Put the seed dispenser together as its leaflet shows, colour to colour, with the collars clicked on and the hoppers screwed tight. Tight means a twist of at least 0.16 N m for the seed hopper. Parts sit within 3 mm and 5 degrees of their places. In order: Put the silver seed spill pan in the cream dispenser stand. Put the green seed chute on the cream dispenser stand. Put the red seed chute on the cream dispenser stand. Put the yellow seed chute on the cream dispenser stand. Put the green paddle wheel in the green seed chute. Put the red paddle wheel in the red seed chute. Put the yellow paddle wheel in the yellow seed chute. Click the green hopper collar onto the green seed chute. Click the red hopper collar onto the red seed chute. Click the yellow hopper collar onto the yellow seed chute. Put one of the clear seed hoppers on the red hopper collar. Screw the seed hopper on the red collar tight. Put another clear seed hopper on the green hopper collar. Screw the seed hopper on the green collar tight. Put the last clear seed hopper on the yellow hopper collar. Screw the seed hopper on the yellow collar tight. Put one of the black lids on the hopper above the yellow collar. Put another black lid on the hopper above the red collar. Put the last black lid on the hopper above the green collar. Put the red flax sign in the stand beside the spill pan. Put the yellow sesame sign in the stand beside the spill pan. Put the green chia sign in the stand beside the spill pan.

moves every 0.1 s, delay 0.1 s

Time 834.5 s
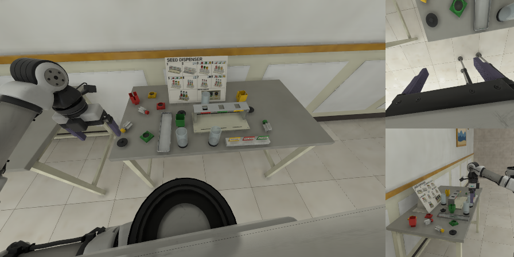C552 R418598315500600500599500514110e409570230 E492552

hold
R500497500
R500490500e500491500
R500482500e500482500
R500475500e500476500
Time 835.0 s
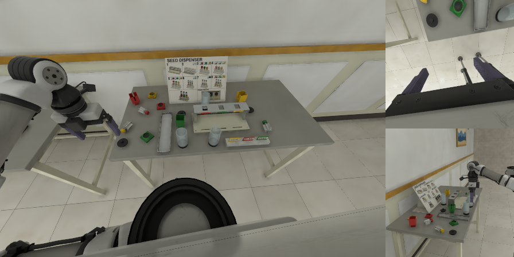C552 R418597315500600500599500514110e409571230 E492552

R500475500e500476501
R500476500e500477501
R500480500e500479500
R500486500e500483499
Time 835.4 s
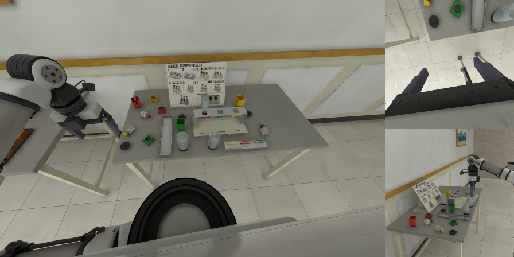C552 R418596315500600500599500514110e409570230 E492552

hold
hold
hold
hold
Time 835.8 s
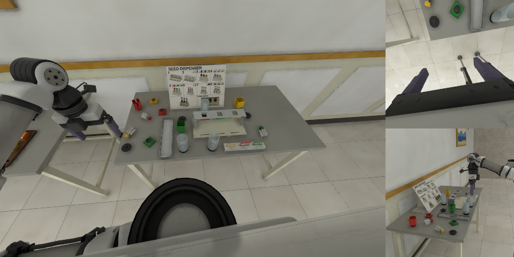C552 R418597315500600500599500514110e409570230 E492552

hold
R505508508500500500460e501488502
R510518516500501500500e501480506
R515528526e498489517
R519534532500501500510
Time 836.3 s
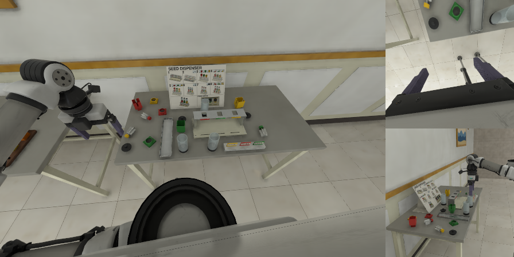C552 R420601318500600500599500514110e409566231 E492552

R521538536500501500500
R521537537
R521537537501501500500
R521537536501502500500
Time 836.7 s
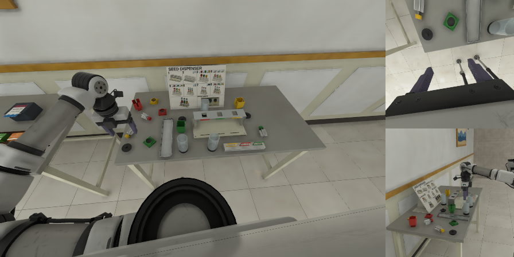C552 R428616332500600499599500512091e407570244 E492552

R521537536
R521537536500501500500
R521538536500501500500
R521539535501501500500
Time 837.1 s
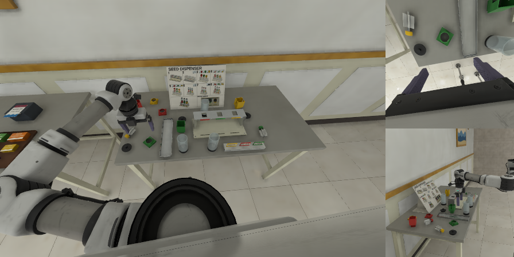C552 R436631347500600499599500510110e408576261 E492552

R520540534501501500500
R519540533501502500500
R518543530
R516544526500501500460e514526528
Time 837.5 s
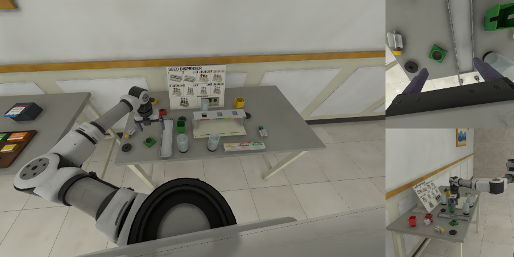C552 R445648361500600499600500508110e412584276 E492552

R510537518500501500460
R505528510501501500460
R501514504
R501505501500500500460
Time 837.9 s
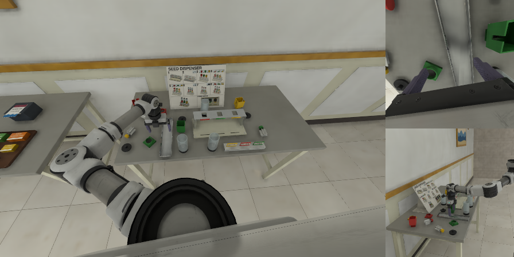C552 R449663368500600499600500507104e416592285 E492552

R500500500500500500460
R500500500500500500460
R500500500500500500462
hold
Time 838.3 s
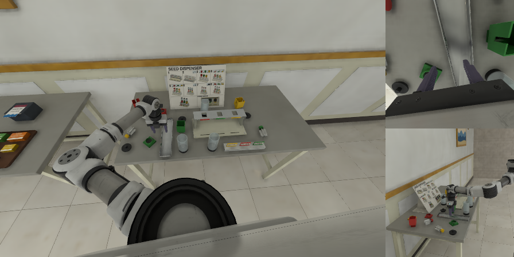C552 R449664369500600500600500507056e417593285 E492552

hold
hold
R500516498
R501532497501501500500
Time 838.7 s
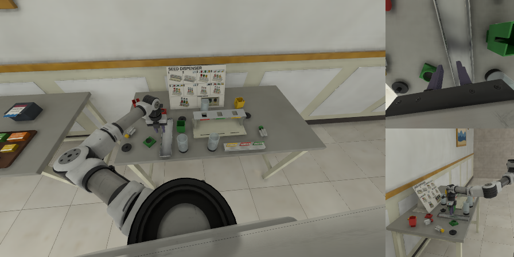C552 R450664369500600499600500507032e417593285 E492552

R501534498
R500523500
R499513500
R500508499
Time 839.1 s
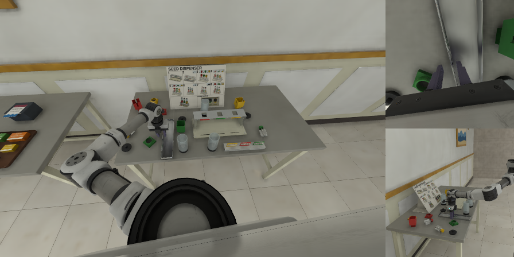C552 R450675368500600500600500506032e418598285 E492552

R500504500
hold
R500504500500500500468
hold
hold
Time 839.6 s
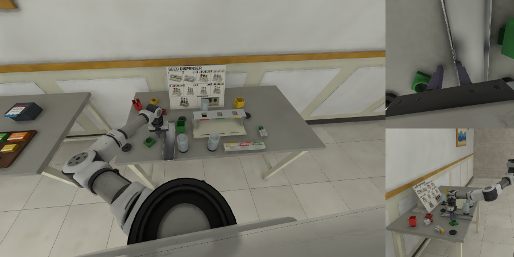C552 R450677368501600501600499506032e418599285 E492552

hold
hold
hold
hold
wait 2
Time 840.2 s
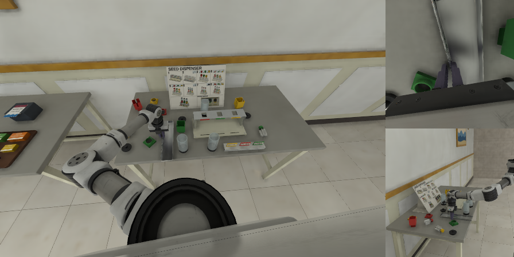C552 R450677369501600501600499506004e418599285 E492552

hold
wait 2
R499483499
R500462499e495483498
R501446499500500500500e494477498
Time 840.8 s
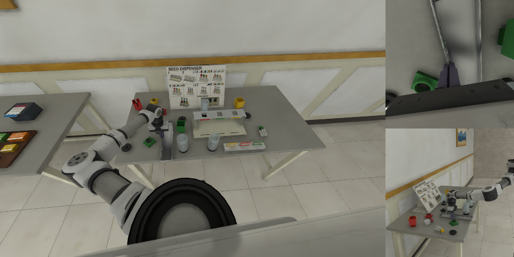C552 R450675368500600500600500506003e418598285 E492552

R503444497
R505445495
R509447493500499500500
R517450491500493500500
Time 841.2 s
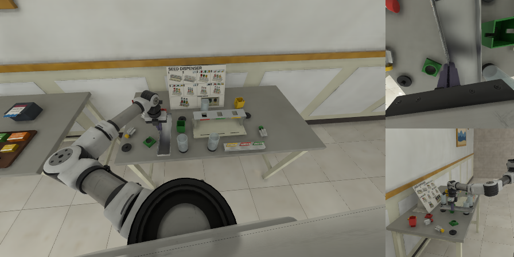C552 R451653367500600501600500506003e415587283 E492552

R524453490499486500500
R533460491499479500500
R541467493499474499500
R547477496500472499500e510492520
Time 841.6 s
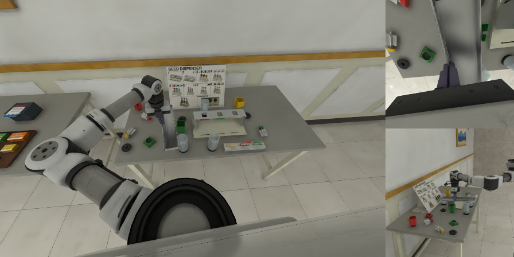C552 R460634363499600500597501524003e415578284 E492552

R551485500500472499500e514496526
R553494504500472500500
R554498506500472500500
R554502506500472499500
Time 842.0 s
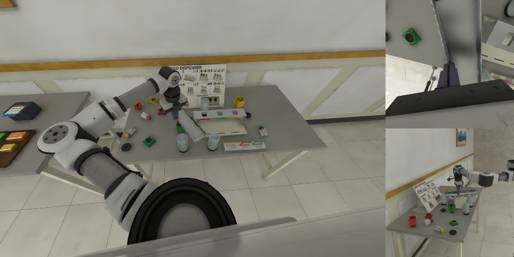C552 R480626363499600500580500560003e420573295 E492552

R554504506500472499500
R553506507500472499500
R553508507500472499500
R553510505500472499500e533506531
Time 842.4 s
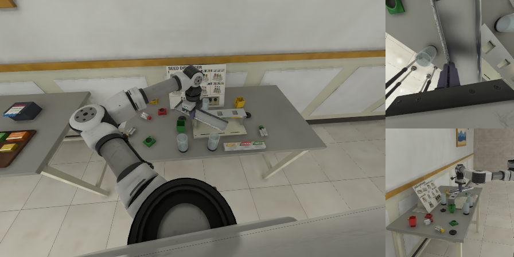C552 R503628365499600500550501587003e432572309 E492552

R553512503500473499500e534509529
R552515501501472499500e534509526
R549519498501473500500e533510523
R539528496501480500500
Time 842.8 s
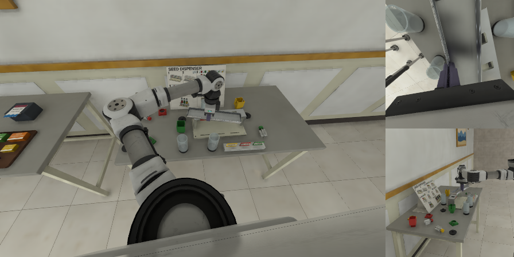C552 R524635367500600499512501599003e446576321 E492552

R527535495500488499500
R514525497500494499500
R505509499
hold
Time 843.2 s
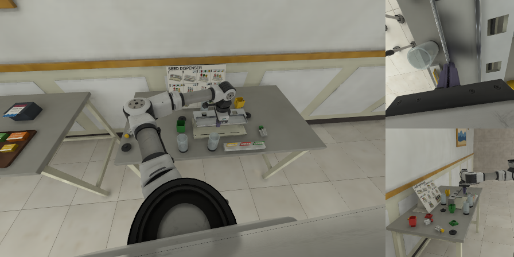C552 R536646365500600499491501600003e455581327 E492552

hold
hold
R507508500501501499500
R515517500
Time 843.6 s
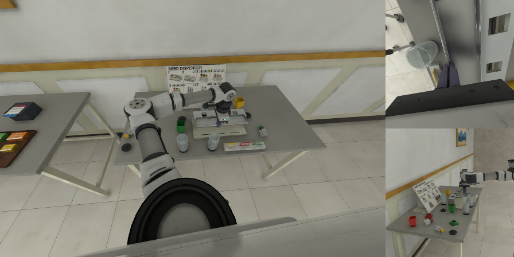C552 R537646365500600500490500600003e455582327 E492552

R519522500501501500500
R518522501501501500500
R511529501501501499500
R504536500
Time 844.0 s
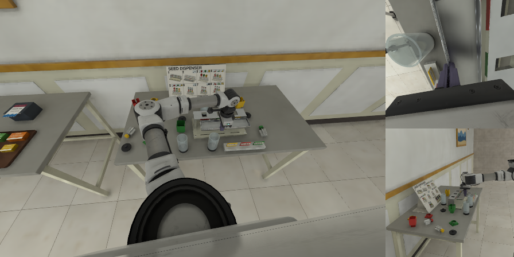C552 R544655366500600501492499600003e460586329 E492552

R500537500
R500531500
R500522499
R500514499500500500511
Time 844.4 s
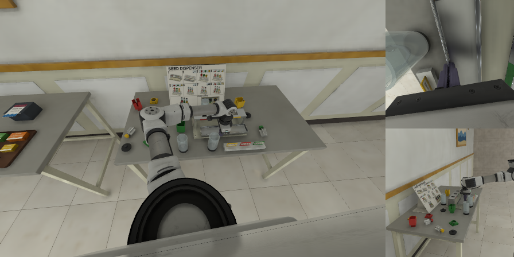C552 R544670365501600500492500600003e462593329 E492552

R500507500
hold
hold
hold
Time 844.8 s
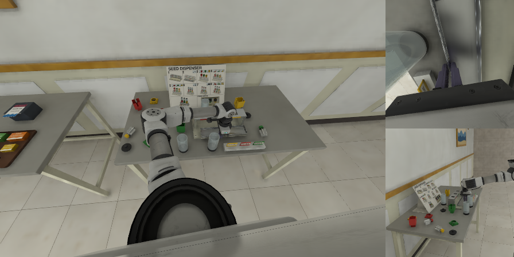C552 R544672366501600500492500600013e463595329 E492552

hold
R502500500
R513499501
R524499502
R520499501
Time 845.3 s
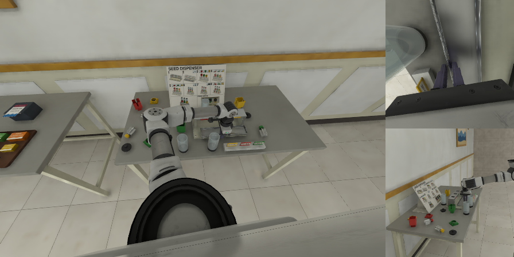C552 R548672366501600500492500600014e464595330 E492552

R508500500
R500500500500500500500
hold
R500500500500500500487
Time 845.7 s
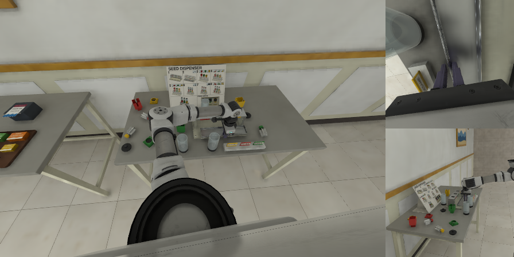C552 R551672366501600500492500600014e469595331 E492552

hold
R499500500499500501500
R496498500e498503498
R493497500e494501497
R489497499
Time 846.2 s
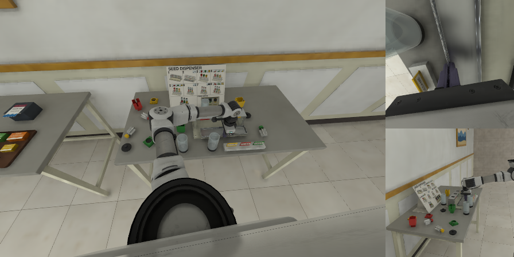C552 R550672366500600499492501600003e469596331 E492552

R486498499
R489500499
R495503500500500500511
hold
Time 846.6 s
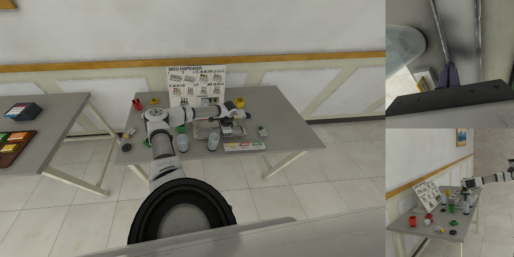C552 R546672366500600499492501600003e465596329 E492552

R501501500
hold
hold
hold
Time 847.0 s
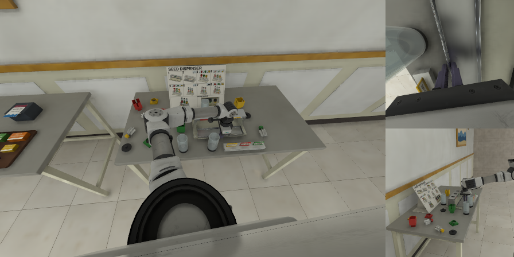C552 R546673366500600499492501600014e465596329 E492552

R500500501501500500500
R500498504504500500500
R499496508507500500500
R499496513512500501500
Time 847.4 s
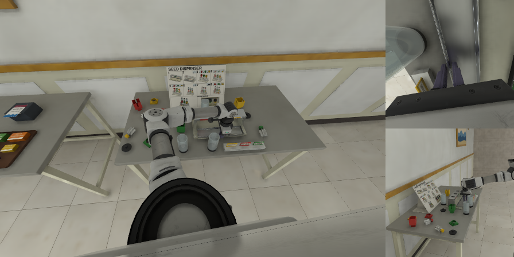C552 R546672367500600503492497600014e464596329 E492552

R498498516517500502500
R498499517519500502500
R498500515517500501500
R499499510510500500500
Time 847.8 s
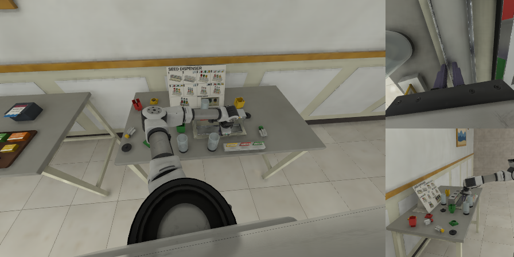C552 R545671373498597525493475596014e463593330 E492552

R500499504504500500500
hold
hold
R499500507506500501500
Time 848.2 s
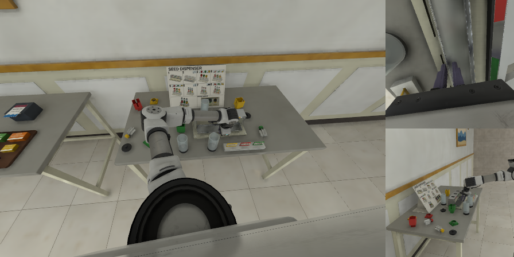C552 R545671374498595531493469595014e463592329 E492552

R499500514513500501500
R499500518515500501500
R499499519512500501500
R498499519507500501500
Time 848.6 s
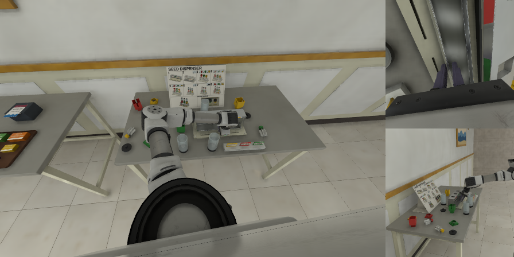C552 R545671380496589546493454589014e463592330 E492552

R498500517
R499500514
R500500510
hold
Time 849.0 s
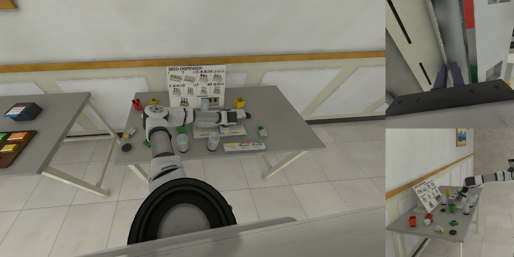C552 R544671386496587549494451587014e464592330 E492552

hold
hold
R500494497
R500488493499500500500
R501480487496500499500
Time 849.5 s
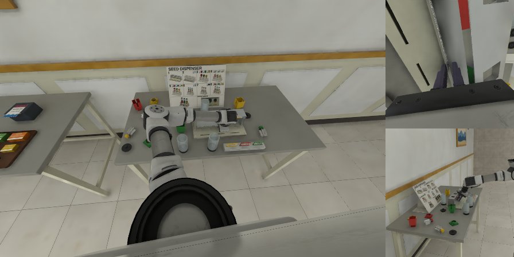C552 R544670387496587549494451587014e465591330 E492552

R501475481491500499500
R502473479486500499500
R501474480484500499500
R498475488488500499500
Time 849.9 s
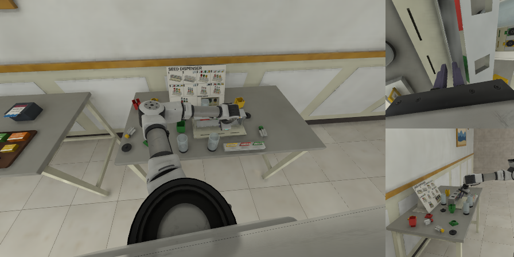C552 R545661380497592539493461592014e462586330 E492552

R492476495493501500540
R478476500494501500540e481489492
R464477502494501500540e471492486
R454482502494501499540e465494481
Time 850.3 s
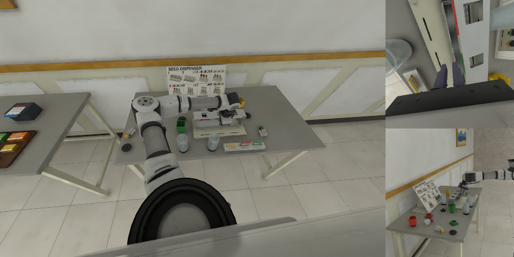C552 R541650377498596527494473596014e458581329 E492552

R451487502494502499540
R450492502493502500537
R449495503493501500500
R449497503494501500500
